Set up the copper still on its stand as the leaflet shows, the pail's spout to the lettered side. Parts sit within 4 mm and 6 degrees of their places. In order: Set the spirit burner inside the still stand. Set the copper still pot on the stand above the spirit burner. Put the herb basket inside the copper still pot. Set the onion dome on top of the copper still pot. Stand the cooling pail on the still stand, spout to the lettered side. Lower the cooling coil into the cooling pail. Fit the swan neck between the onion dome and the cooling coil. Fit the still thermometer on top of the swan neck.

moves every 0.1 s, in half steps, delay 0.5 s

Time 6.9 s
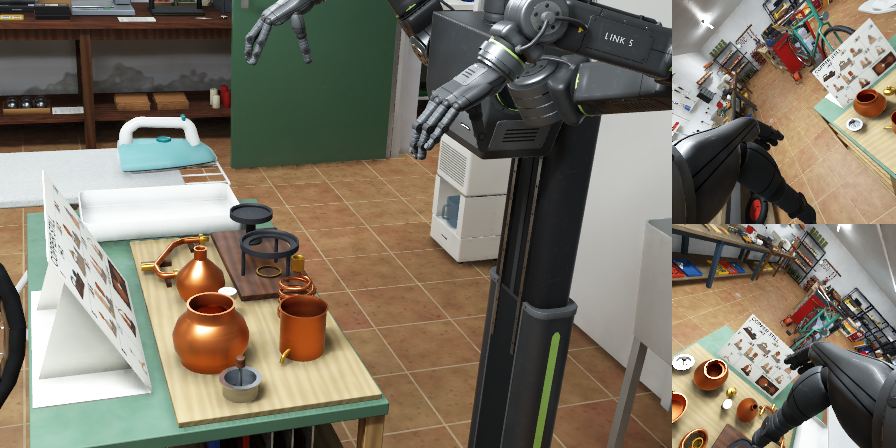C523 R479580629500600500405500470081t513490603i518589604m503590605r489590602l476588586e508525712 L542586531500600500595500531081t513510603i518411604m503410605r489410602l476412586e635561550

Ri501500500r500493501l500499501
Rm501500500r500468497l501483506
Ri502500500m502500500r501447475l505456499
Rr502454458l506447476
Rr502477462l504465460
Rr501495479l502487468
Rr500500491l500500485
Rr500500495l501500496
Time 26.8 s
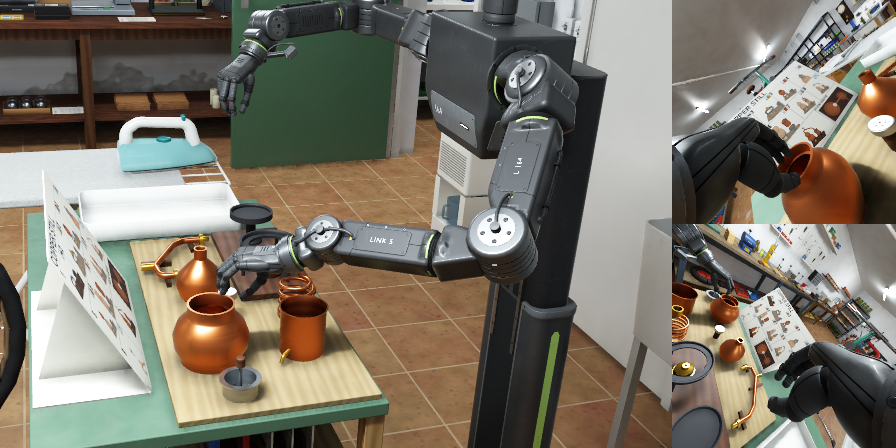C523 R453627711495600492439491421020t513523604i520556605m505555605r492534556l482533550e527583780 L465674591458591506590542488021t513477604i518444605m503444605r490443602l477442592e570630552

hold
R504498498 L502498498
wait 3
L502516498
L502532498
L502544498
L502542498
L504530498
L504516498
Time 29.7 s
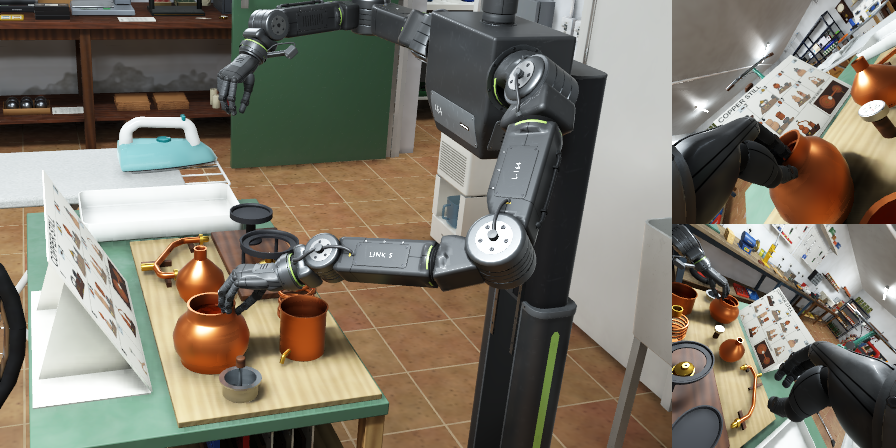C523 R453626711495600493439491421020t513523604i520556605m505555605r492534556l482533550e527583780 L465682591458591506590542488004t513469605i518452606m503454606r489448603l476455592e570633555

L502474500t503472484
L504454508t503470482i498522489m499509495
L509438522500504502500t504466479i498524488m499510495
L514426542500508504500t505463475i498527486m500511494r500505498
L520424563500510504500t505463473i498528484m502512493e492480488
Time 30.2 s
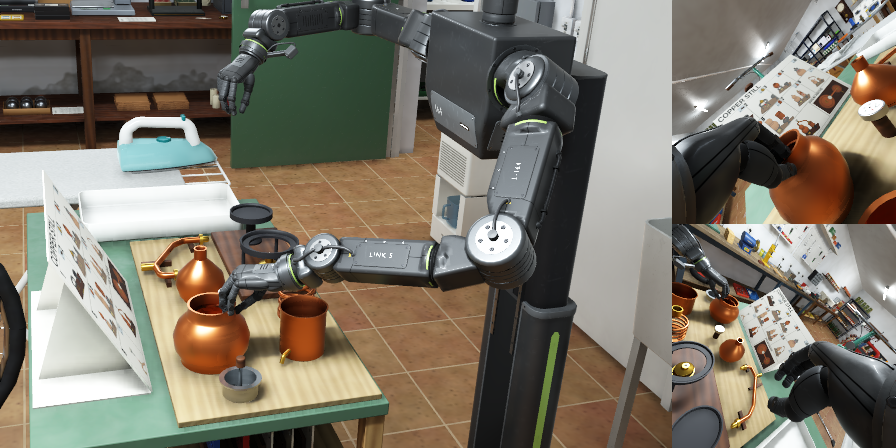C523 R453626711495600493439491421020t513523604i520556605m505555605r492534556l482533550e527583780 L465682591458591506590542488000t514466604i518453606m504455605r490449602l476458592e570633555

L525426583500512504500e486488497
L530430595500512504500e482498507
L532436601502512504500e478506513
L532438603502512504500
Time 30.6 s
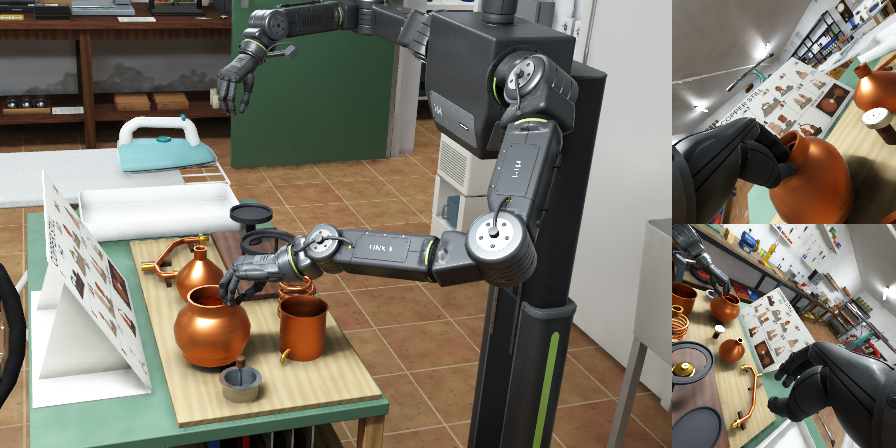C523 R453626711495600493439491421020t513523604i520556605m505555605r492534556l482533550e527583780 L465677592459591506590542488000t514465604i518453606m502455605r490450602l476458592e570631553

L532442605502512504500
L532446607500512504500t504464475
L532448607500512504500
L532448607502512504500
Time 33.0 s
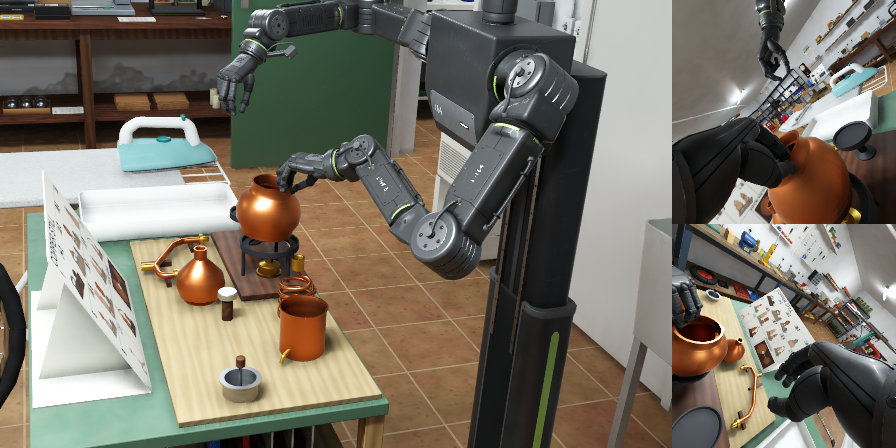C523 R453626711495600493439491421020t513523604i520556605m505555605r492534556l482533550e527582780 L485655668456587523577550460000t514464603i517453606m503456605r490451602l476458592e553644580

L500494504491500486500
L500506502491500484500
L500518502
L502524500
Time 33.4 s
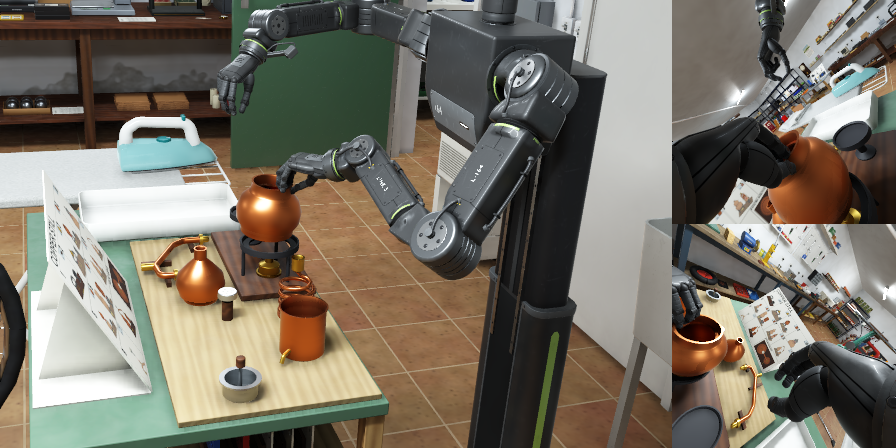C523 R453626711495600493439491421020t513523604i520556605m505555605r492534556l482533550e527582780 L485655668456587523577550460000t514465603i517454606m504455605r490451602l476458592e553644580

L504522498
L506520498t501465476m499511493
L506518498
L504512498
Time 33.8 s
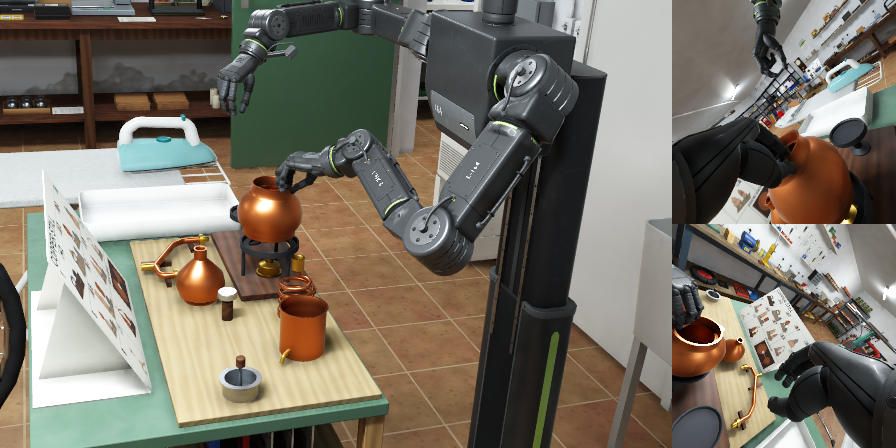C523 R453626711495600493439491421020t513523604i520556605m505555605r492534556l482533550e527583780 L485655669461590520580544458000t514465603i518454606m505456605r490451602l476458592e549642581

hold
hold
hold
hold
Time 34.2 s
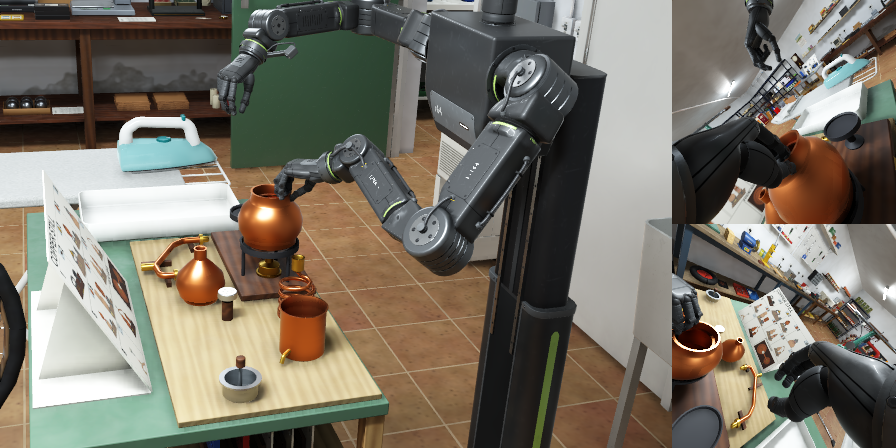C523 R453626711495600493439491421020t513523604i520556605m505555605r492534556l482533550e527583780 L485659669464591520581541458000t514465603i518454606m505456605r490451602l476458592e550643582

hold
hold
L504496498t500466477m499512493
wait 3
L502498498t500477489i499518492m501508496r500503499
Lt500496498i500503499m501501499r500501500
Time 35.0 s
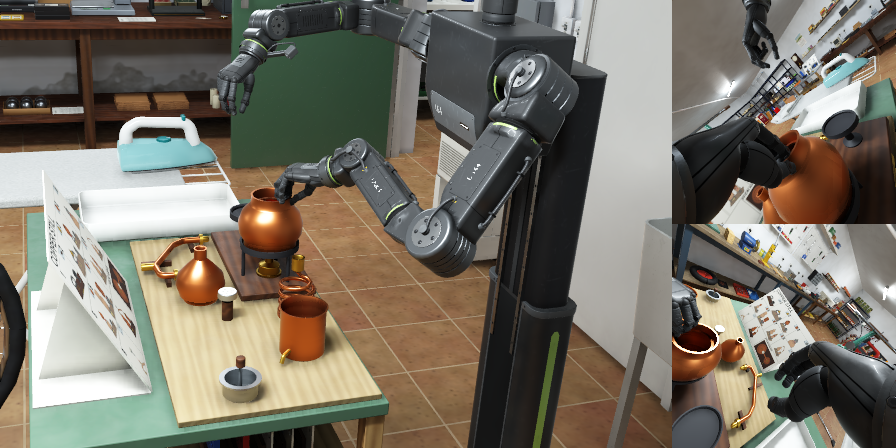C523 R453626711495600493439491421020t513523604i520556605m505555605r492534556l482533550e527583780 L485661669463591519581541458000t514464603i518453606m505455605r490450602l476458592e551643582

L502498500500500500500t500501500i500499500m500499500r500499500l500499500
Lt500501500i501499500m500498500r500498500l500498500
Lt500501500i500498500m500498500r500498500l500497500
Lt500501500m500498500r500497500l500497500
Lt500507500i500493499m500493500r500493500l500490500
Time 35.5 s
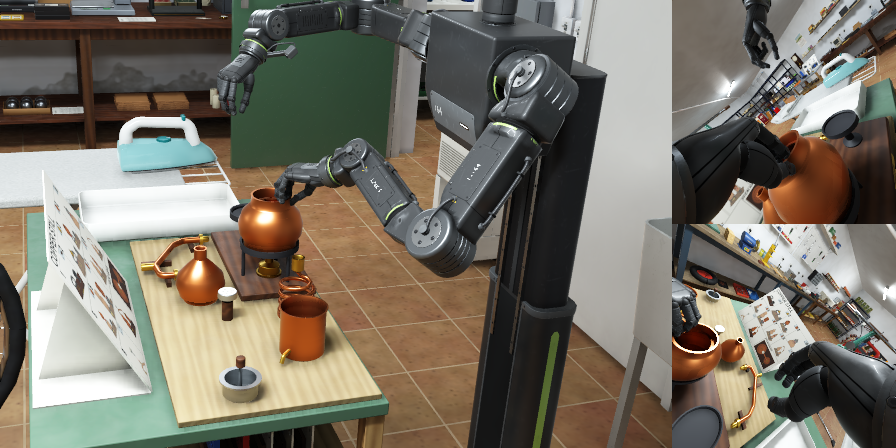C523 R453626711495600493439491421020t513523604i520556605m505555605r492534556l482533550e527583780 L485661669463591520581541458000t513465603i517453606m502455605r489450602l476458592e551643582

L502500498t500510500i500493498m500493500l500488500
Li500495499r500497500
Lt500504501i500499500m501498500r500501500
L504492498t500500501r500503500
L504474500
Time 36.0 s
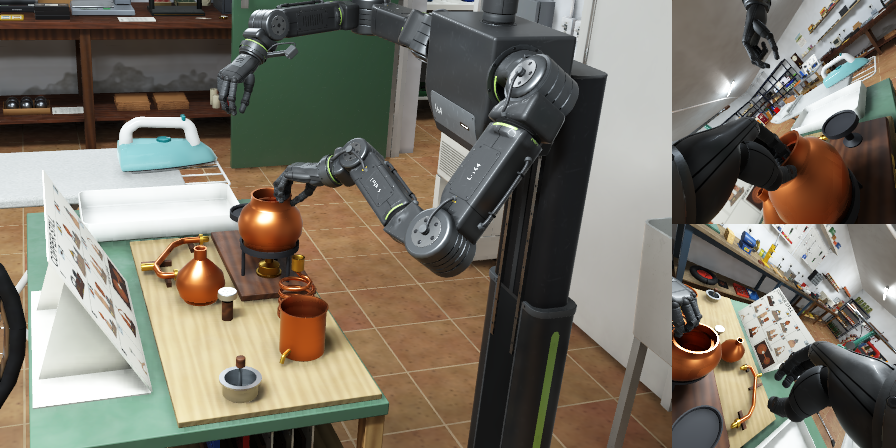C523 R453626711495600493439491421020t513523604i520556605m505555605r492534556l482533550e527583780 L485661669464591519581541458004t513468604i517450606m503452605r489448602l476456592e551643582

L502458496t500503500i500496500m500495500r500497500l501495500
L500456488498502498500
L497466470498504496500r500496500
L494484440496506492500
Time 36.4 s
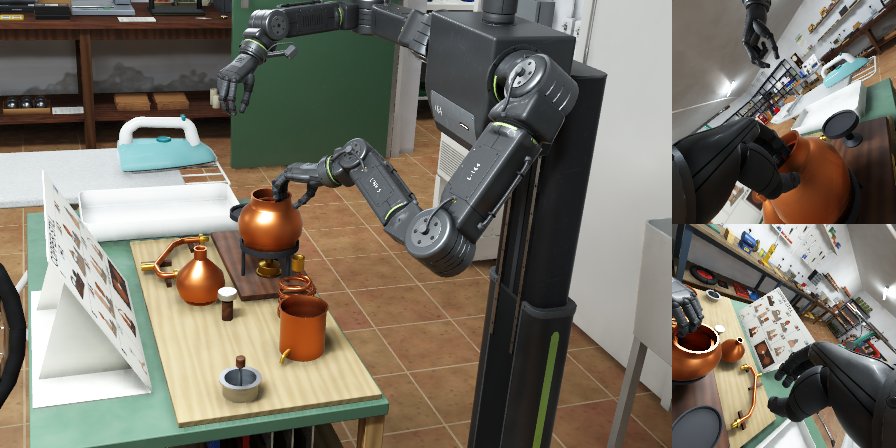C523 R453626711495600493439491421020t513523604i520556605m505555605r492534556l482533550e527583780 L485661669464591519581541458020t513477604i517444605m503446605r489443602l476444592e551643582

L491500412494508490500t500501500
L486516384494510488500e516444403
L483526371494512488500
L481532363494512488500
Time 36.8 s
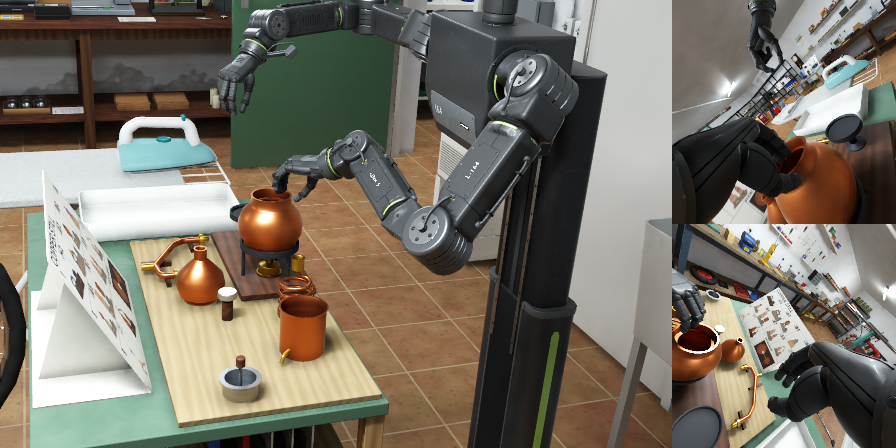C523 R453626711495600493439491421020t513523604i520556605m505555605r492534556l482533550e527583780 L485656668464591520581541458024t513479605i517442605m503442605r489442602l477440592e549642581

L481534361491512486500
L481536361491512486500
L481536361491512486500
L481538361492512488500
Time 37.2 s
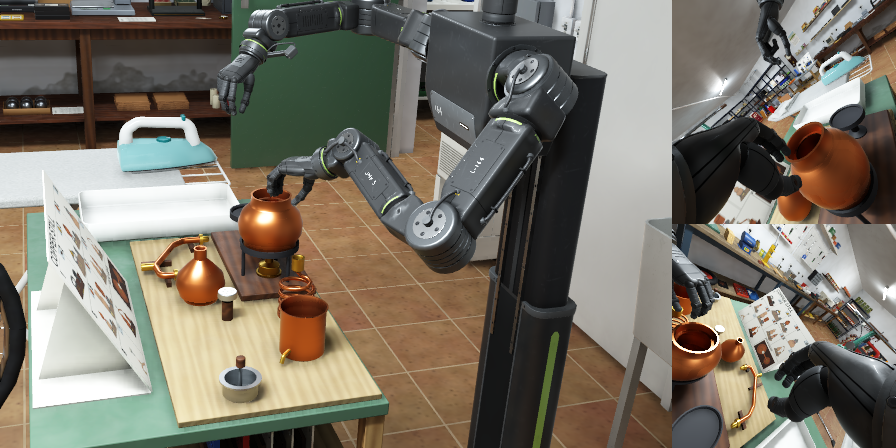C523 R453626711495600493439491421020t513523604i520556605m505555605r492534556l482533550e527583780 L483655656469593518581535453027t513480604i517441605m503441605r489440602l477439592e550636570

L480536359492512488500
L480536359492510490500
L481536361492510488500
L481538361490510488500
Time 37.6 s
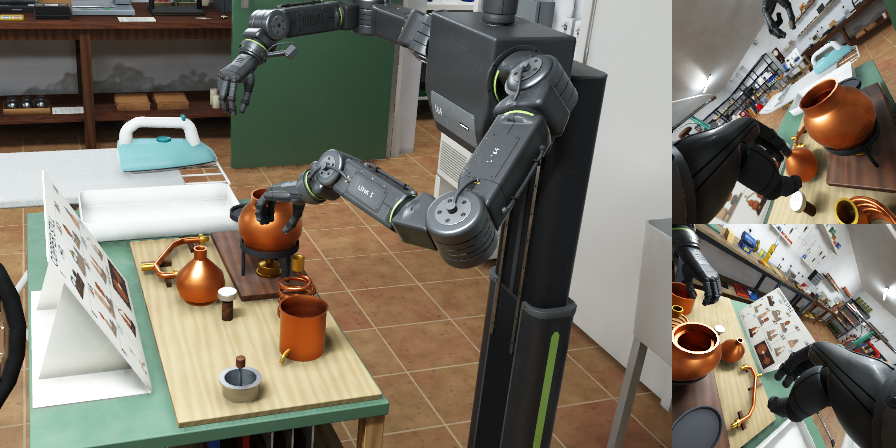C523 R453626711495600493439491421020t513523604i520556605m505555605r492534556l482533550e527583780 L480661634478596515579527445027t513480604i517441605m503441605r489440602l477439592e555624555

L481538363490512488500
L481540363490512490500
L483542367490514490500
L483546373490514490500
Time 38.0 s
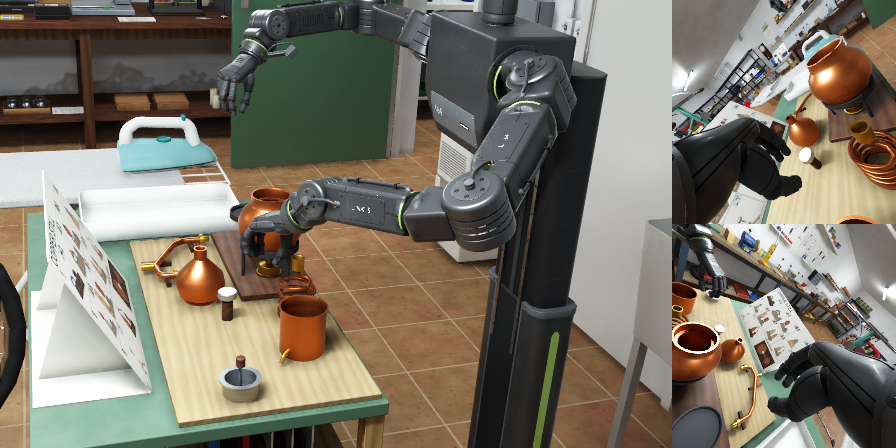C523 R453626711495600493439491421020t513523604i520556605m505555605r492534556l482533550e527583780 L477668611485598512577519438027t513480604i517441605m503441605r489440602l477439592e558613546

L486546384490512490500
L491544410492510492500
L494536440492508494500e467512527
L499522470e477504517
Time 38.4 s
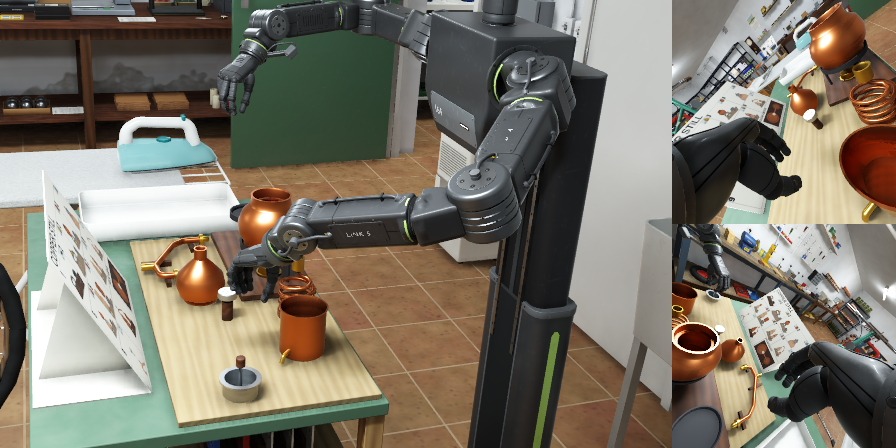C523 R453626711495600493439491421020t513523604i520556605m505555605r492534556l482533550e527583780 L473675588493599507574510433027t513480604i517441605m503441605r489440602l477439592e559610545

L502510488
hold
hold
hold
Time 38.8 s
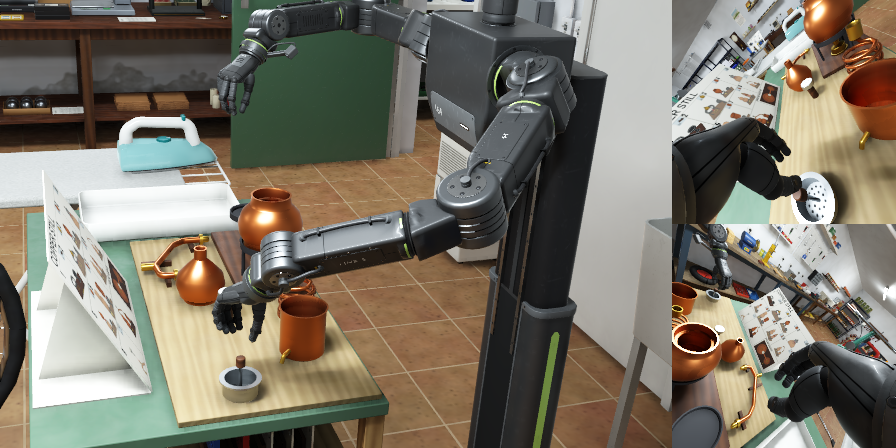C523 R453626711495600493439491421020t513523604i520556605m505555605r492534556l482533550e527583780 L471683568499600503569503428027t513480604i517441605m503441605r489440602l477439592e555614548

hold
hold
L502510498
L502524498
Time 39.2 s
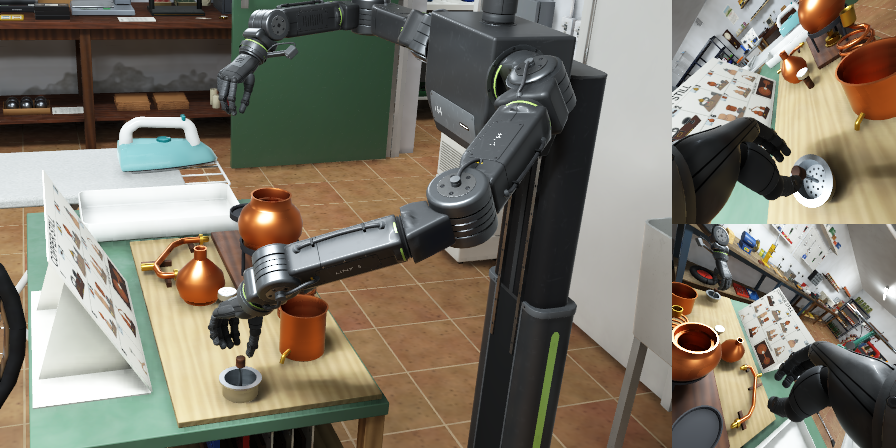C523 R453626711495600493439491421020t513523604i520556605m505555605r492534556l482533550e527583780 L470686564500600500567500426027t513480604i517441605m503441605r489440602l477439592e553614550

L502532498
L502534500
L502524500
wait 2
L504500500
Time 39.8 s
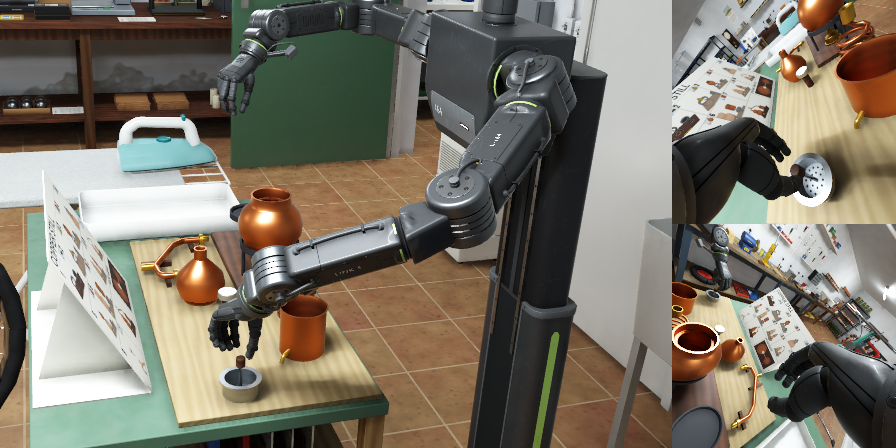C523 R453626711495600493439491421020t513523604i520556605m505555605r492534556l482533550e527583780 L470687564500600500567500426027t513480604i517441605m503441605r489440602l477439592e552615551

hold
hold
hold
Lt500495500i500505500m500505500r500505500l500504500
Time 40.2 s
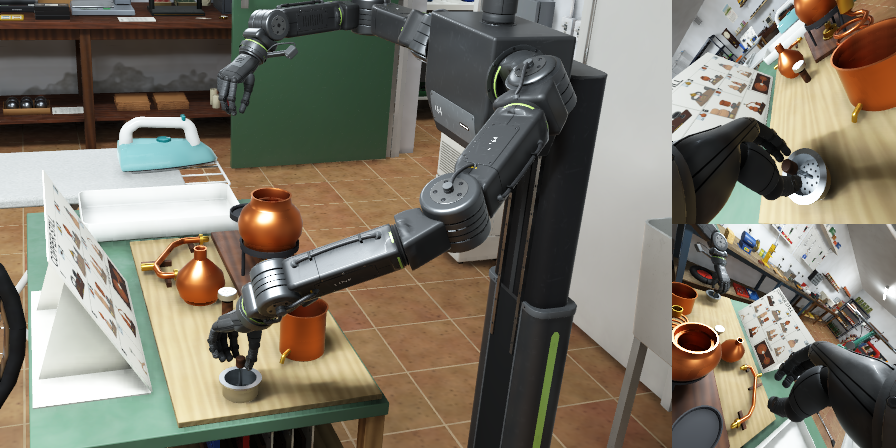C523 R453626711495600493439491421020t513523604i520556605m505555605r492534556l482533550e527583780 L470692563500600500567500426027t513480604i517441605m503441605r489440602l477439592e551618553

hold
Lt500495500i500505500m500505500r500505500l500504500
Lt500496500i500505500m500505500r500505500l500505500
Lt500496500i500505500m500505500r500505500l500505500
Lt500496500i500505500m500505500r500505500l500506500
Lt500495500i500505500m500505500r500505500l500505500
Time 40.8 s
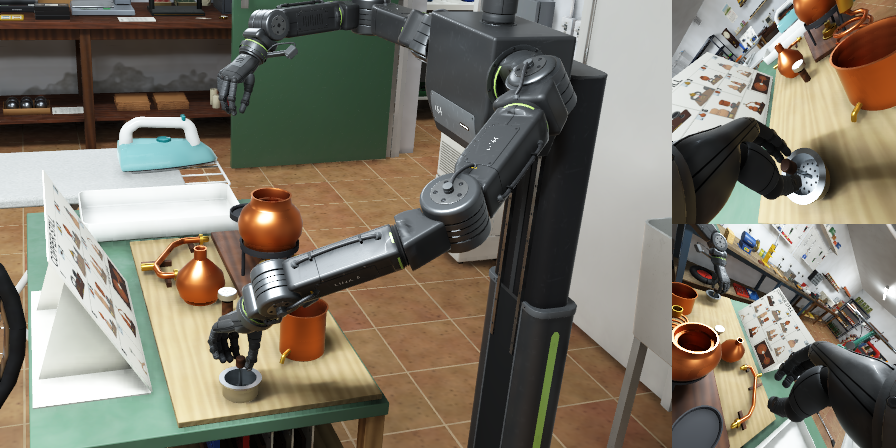C523 R453626711495600493439491421020t513523604i520556605m505555605r492534556l482533550e527583780 L470692563500600500567500426023t513478605i517443605m503443605r489443602l477441592e551618553

Lt500495498i500503499m500501499r500505500l500506500
Lt501490496i500505497m500501498
Lt501485495i500507497m500502498
L502486500t501487495
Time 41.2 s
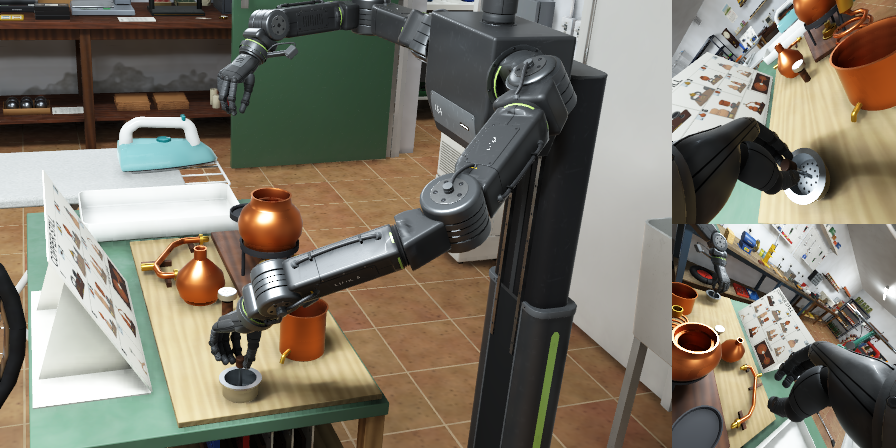C523 R453626711495600493439491421020t513523604i520556605m505555605r492534556l482533550e527583780 L470692563500600500567500426012t513474605i517449606m503449605r489449602l477447592e551618553

L502464502t501489497m500504499r500501500
L502436512500498500500i499508497m501505498
L505408532500496500500e521450461
L506394558500494500500t501489496e520442459
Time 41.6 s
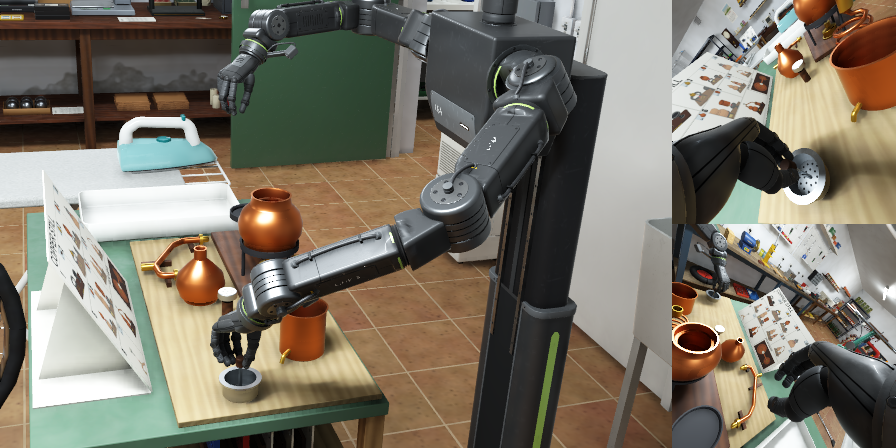C523 R453626711495600493439491421020t513523604i520556605m505555605r492534556l482533550e527583780 L470692563500600500567500426010t513472604i518450605m503450605r489454602l477453592e551618553

L509392582502494500500t501486495i500509497m500505498e515442465
L510402604502494500500t502484494m500506498e505450478
L511414618t502484494i499510497e490456490
L509424626502496500500t502483493i499511496m501507497r500501500l500501500
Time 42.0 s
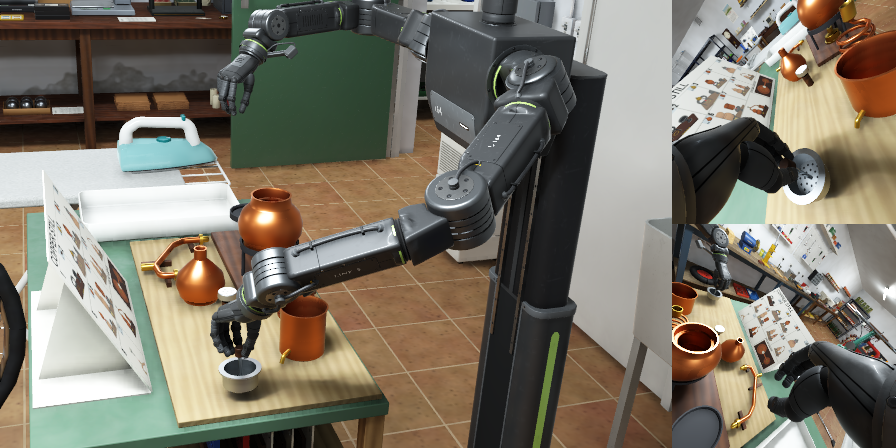C523 R453626711495600493439491421020t513523604i520556605m505555605r492534556l482533550e527583780 L470686564500600500568500426009t513471604i518450605m503450605r489455602l477453592e552616551

L509432632502496500500
L509438636502494500500
L511442636502494500500
L511444636
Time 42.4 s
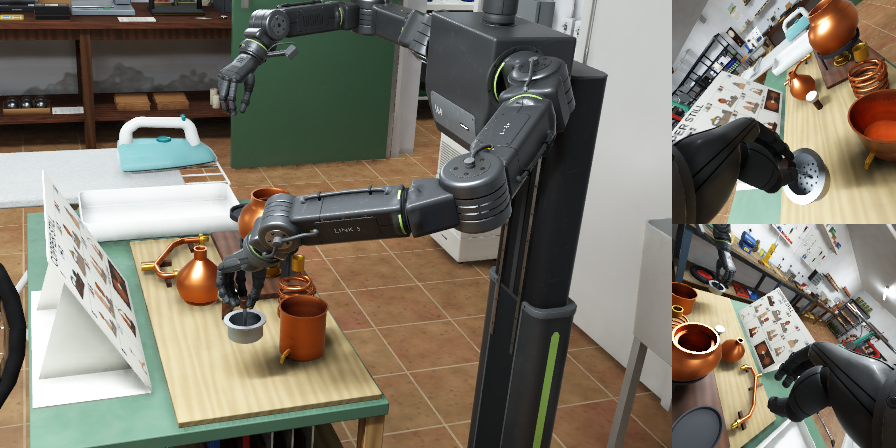C523 R453626711495600493439491421020t513523604i520556605m505555605r492534556l482533550e527583780 L471669578500600499570500429008t513470604i518450605m503450605r489455602l477453592e556606545

L511446636502496500500
L511446636500494500500e434482549
L511448638e430482557
L511448638502494500500e428482565
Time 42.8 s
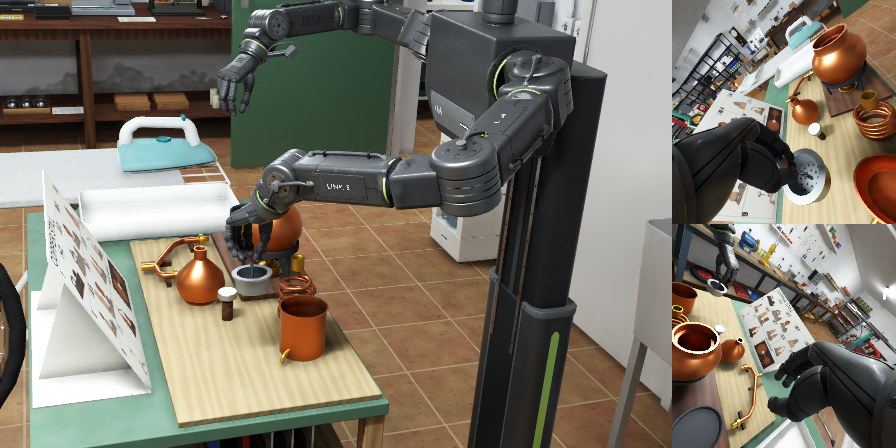C523 R453626711495600493439491421020t513523604i520556605m505555605r492534556l482533550e527583780 L472658599500600500572500431008t513470604i519451605m504450605r489456602l477454592e552600545

L511448636
L511450636502496500500
L511452638500494500500
L511458638
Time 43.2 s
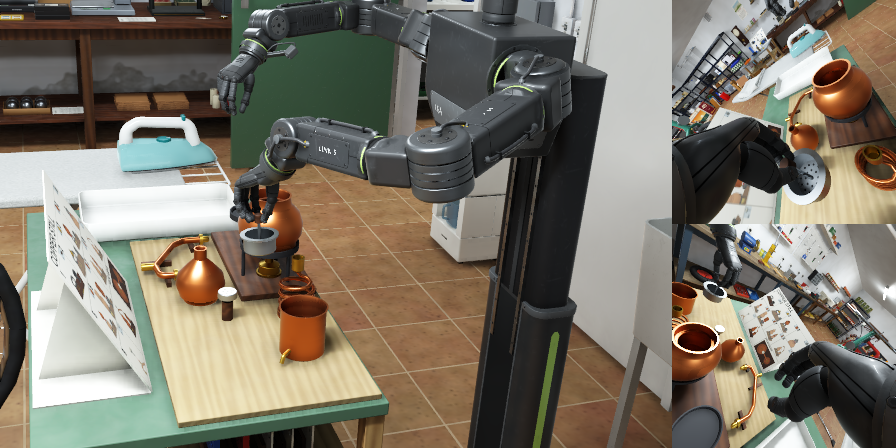C523 R453626711495600493439491421020t513523604i520556605m505555605r492534556l482533550e527583780 L473649622500600500574500433008t513470604i519451605m504450605r489456602l477454592e543598551

L509468636500494502500e440488604
L511486620502494502500e452494598
L510510592t502484494m500508496
L508530558502496500500
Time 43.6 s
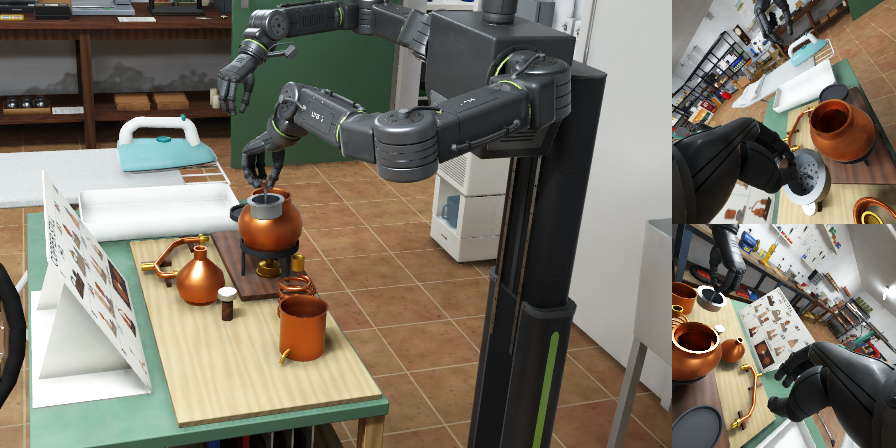C523 R453626711495600493439491421020t513523604i520556605m505555605r492534556l482533550e527582780 L474641645501600500576500435008t513470604i519451605m504450605r489456602l477454592e531595562

L507544528
L504542508
L504528500500500502500
hold
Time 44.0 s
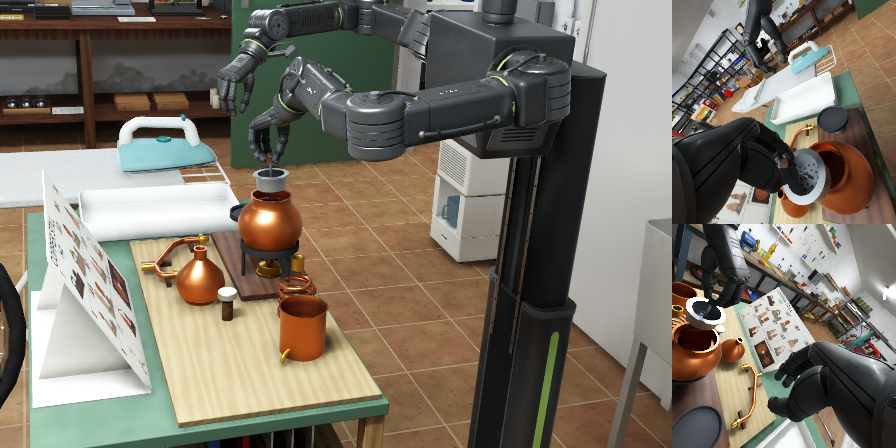C523 R453626711495600493439491421020t513523604i520556605m505555605r492534556l482533550e527583780 L475637667500600500578500438008t513470604i519451605m504450605r489456602l477454592e521593579

hold
hold
hold
hold
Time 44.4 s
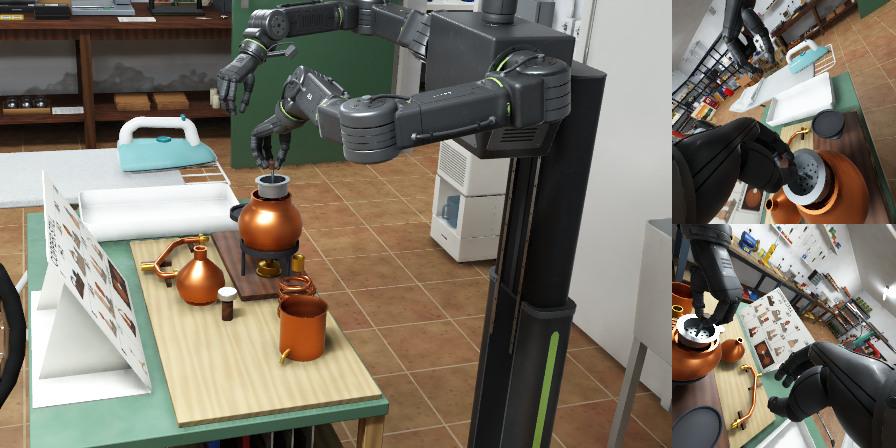C523 R453626711495600493439491421020t513523604i520556605m505555605r492534556l482533550e527583780 L476643672501600500579500439007t514470604i519451605m503450605r489456602l477454592e519597585

hold
hold
L502504494502500504500
L504510492504500508500
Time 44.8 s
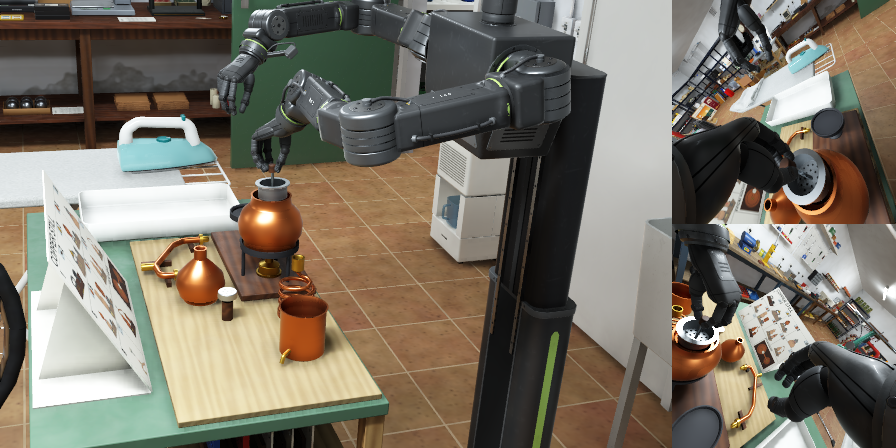C523 R453626711495600493439491421020t513523604i520556605m505555605r492534556l482533550e527583780 L476644672500600500579500439007t514470604i519451605m503450605r489456602l477454592e519598586

L504516492504500508500
L504520494
L504524496502500502500
L504526498
L502530498
L502532500
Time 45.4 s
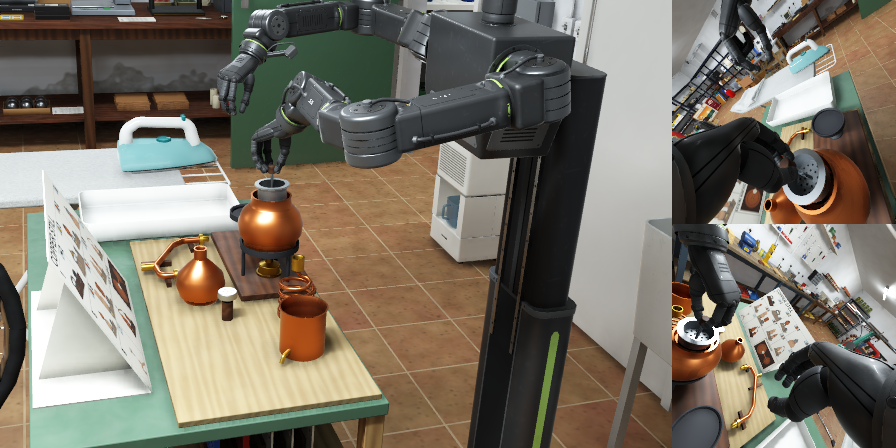C523 R453626711495600493439491421020t513523604i520556605m505555605r492534556l482533550e527583780 L475645672498600501579502439007t514470604i519451605m503450605r489456602l477454592e520599585

L504530500
L504526498i498512495
L504516498
hold
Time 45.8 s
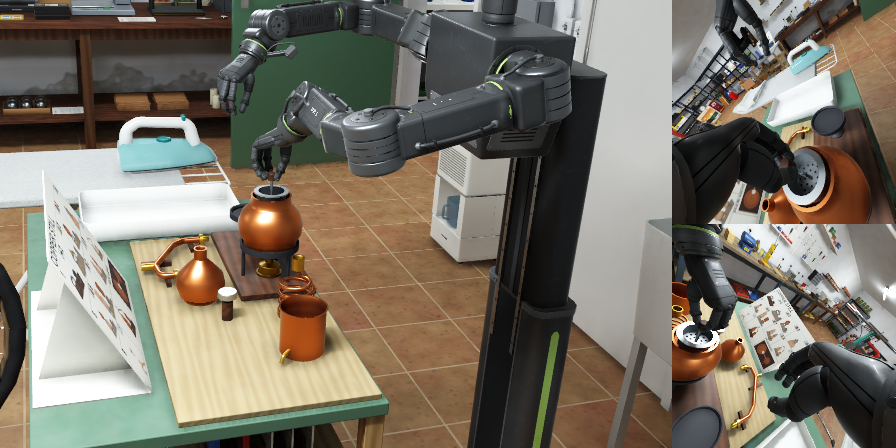C523 R453626711495600493439491421020t513523604i520556605m505555605r492534556l482533550e527583780 L476649671496600503579504439007t514470604i519451605m503450605r489456602l477454592e521602584

hold
hold
hold
hold
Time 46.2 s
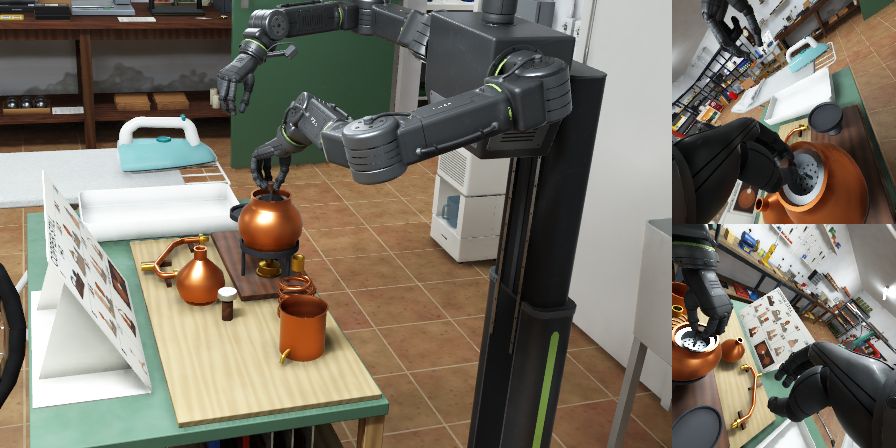C523 R453626711495600493439491421020t513523604i520556605m505555605r492534556l482533550e527583780 L475654671496600503579504439007t514470604i518451605m503450605r489456602l477454592e521605584

hold
Lt500492497i500506498m500504498
Lt500499500i500501500m500501500
Lt500501500i500499500m500499500r500499500l500499500
Lt500501500i500498500m500498500r500498500l500498500
Lt500502500i500498500m500497500r500497500l500497500
Lt500502500i500497500m500497500r500496500l500496500
Lt500505500i500495500m500495500r500491500l499491500
Lt499504500r500491500l500491500
Lr500492500l500492500
hold
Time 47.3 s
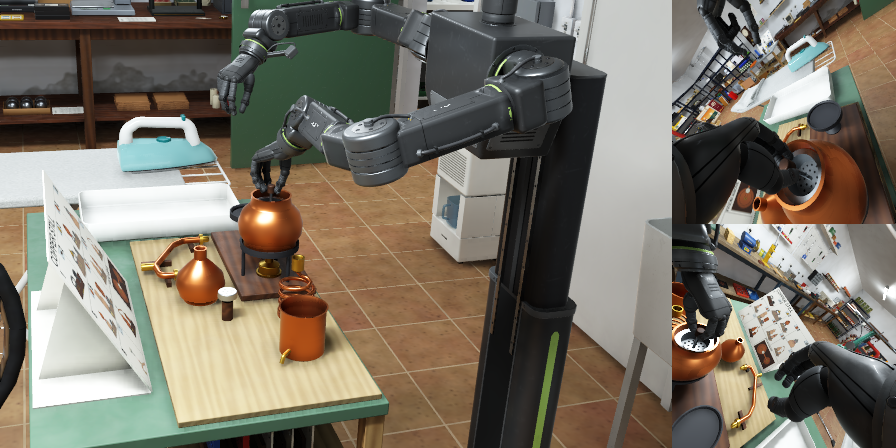C523 R453626711495600493439491421020t513523604i520556605m505555605r492534556l482533550e527583780 L476655671496600503579504439012t514473604i518449605m503448605r489455602l477453592e522606584

R502504488502496500500t500494500i500506500m500507500 L504488498
R499516470502492500500t500492500i500508500m500508500 L502472498e494478500
R492534444502484498500 L504458490
R487550418502478498500 L505454474
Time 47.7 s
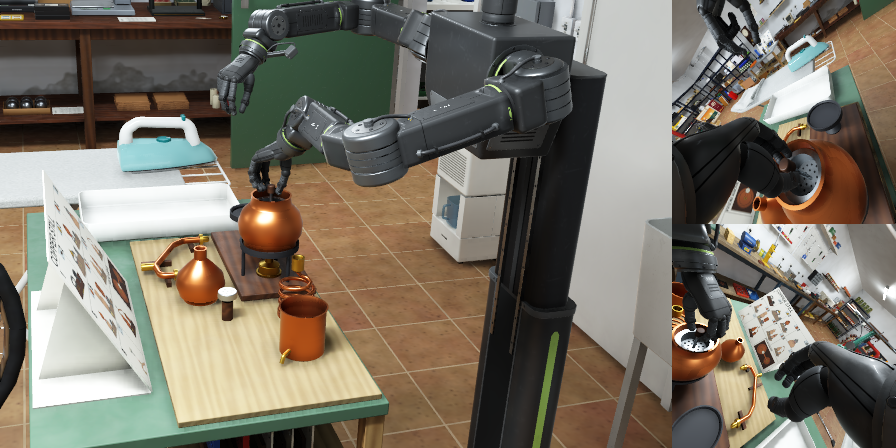C523 R453626711495600493439491421020t513523604i520556605m505555605r492534556l482533550e527583780 L475655671496600503579504439021t513477604i518444605m503444605r489446602l477444592e522606584

R484564399502472498500t500499500 L510456448
R484570385504468500500 L513458415
R483574379504466500500 L516458389502500502500
R483576377504466500500 L519460373e556470396
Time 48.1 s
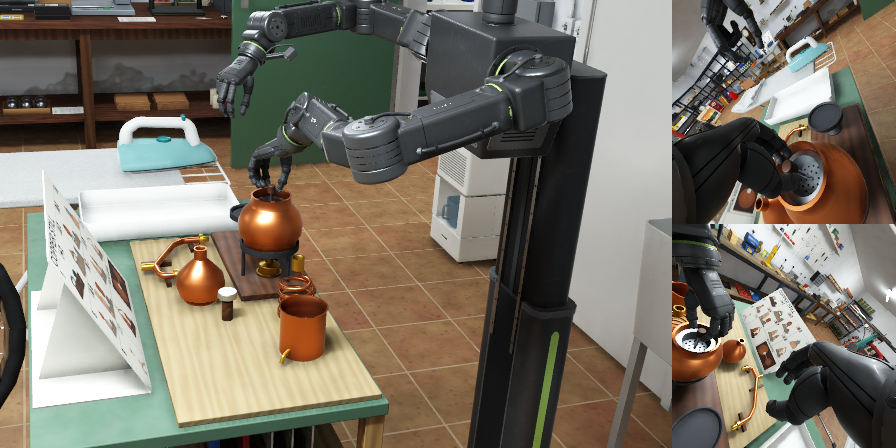C523 R453628708495600493441492419031t513517604i520561605m505562605r492534556l482533550e525582779 L475653671496600503579505439022t513478604i518443605m503443605r489443602l477441592e521605584

R483578377504466500500e406518394 L523462367e566468395
R483578379502466500500e414532387 L523464365e574464399
R483580383502464500500e423546381 L521464365500500500500e582468405
R484584385502464500500 L521466363e591466408
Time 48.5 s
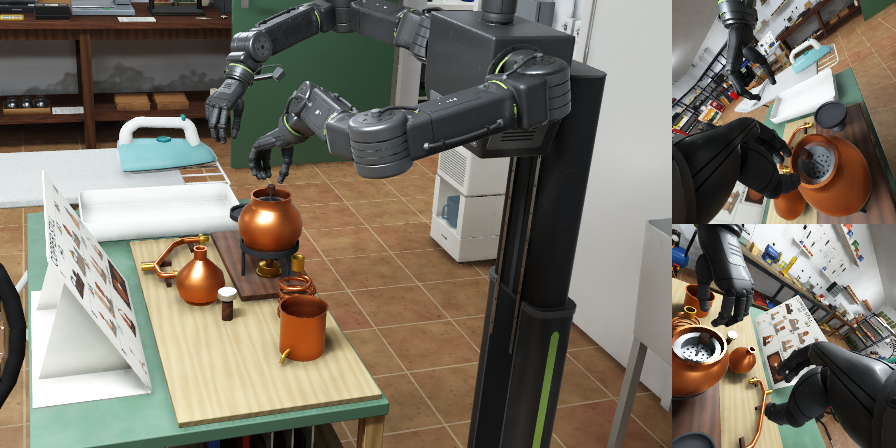C523 R450638693498600495455494411035t513515604i520563605m505563605r492534556l482533550e512579770 L476646662496600503579505439022t513478604i518443605m503443605r489443602l477441592e523600577

R484588389504464502500 L521468361500500500500
R484592393504466502500 L521468361
R489588410504468502500 L521468361502500500500
R494578436502474502500 L521466363
